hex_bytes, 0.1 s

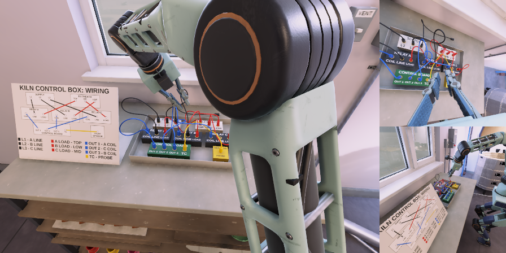R -28 340 548, 37 85 37, 83 -48 29, 17. Base. Camera 588, 0 63 77, 100 0 0

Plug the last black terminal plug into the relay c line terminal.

8158BD8518167B668CE06800800800
